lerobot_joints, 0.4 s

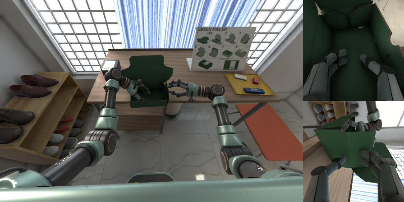R joints 19 18 84 95 -77 -76, 581 -135 868, 30 94 -14, 1 15 99, 37, tips 0 -28 146, 12 26 147, -12 26 147. L joints 35 -8 75 38 -102 4, 585 11 802, 1 -70 -71, -98 13 -15, 31, tips 0 25 145, 12 -24 146, -12 -24 146. Torso joints 586. Base. Head -2 52. Camera 126 -3 1341, 62 -2 -79, -3 -100 0
{"right_j1.pos": 19.0, "right_j2.pos": 17.9, "right_j3.pos": 84.1, "right_j4.pos": 95.4, "right_j5.pos": -76.8, "right_j6.pos": -76.3, "right_grip.pos": 29, "right_thumb_x.pos": 0.0, "right_thumb_y.pos": -27.5, "right_thumb_z.pos": 145.9, "right_index_x.pos": 11.5, "right_index_y.pos": 26.4, "right_index_z.pos": 146.8, "right_middle_x.pos": -11.5, "right_middle_y.pos": 26.0, "right_middle_z.pos": 146.8, "left_j1.pos": 34.7, "left_j2.pos": -8.3, "left_j3.pos": 74.8, "left_j4.pos": 38.3, "left_j5.pos": -101.7, "left_j6.pos": 4.0, "left_grip.pos": 25, "left_thumb_x.pos": 0.0, "left_thumb_y.pos": 24.6, "left_thumb_z.pos": 145.3, "left_index_x.pos": 11.5, "left_index_y.pos": -23.7, "left_index_z.pos": 146.4, "left_middle_x.pos": -11.5, "left_middle_y.pos": -23.5, "left_middle_z.pos": 146.5, "t1.pos": 585.8, "forward.pos": 0.0, "left.pos": 0.0, "turn_left.pos": 0.0, "pan.pos": -2.0, "tilt.pos": 52.0}

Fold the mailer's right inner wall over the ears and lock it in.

{"right_j1.pos": 25.2, "right_j2.pos": 10.8, "right_j3.pos": 89.7, "right_j4.pos": 66.4, "right_j5.pos": -89.9, "right_j6.pos": -69.6, "right_grip.pos": 30, "right_thumb_x.pos": 0.0, "right_thumb_y.pos": -26.9, "right_thumb_z.pos": 146.1, "right_index_x.pos": 11.5, "right_index_y.pos": 27.6, "right_index_z.pos": 147.2, "right_middle_x.pos": -11.5, "right_middle_y.pos": 26.3, "right_middle_z.pos": 146.8, "left_j1.pos": 34.5, "left_j2.pos": -8.3, "left_j3.pos": 73.7, "left_j4.pos": 37.7, "left_j5.pos": -101.3, "left_j6.pos": 3.0, "left_grip.pos": 29, "left_thumb_x.pos": 0.0, "left_thumb_y.pos": 28.6, "left_thumb_z.pos": 147.2, "left_index_x.pos": 11.5, "left_index_y.pos": -23.4, "left_index_z.pos": 147.1, "left_middle_x.pos": -11.5, "left_middle_y.pos": -25.4, "left_middle_z.pos": 147.5, "t1.pos": 585.0, "forward.pos": 0.1, "left.pos": -0.1, "turn_left.pos": 0.0, "pan.pos": -2.0, "tilt.pos": 52.1}
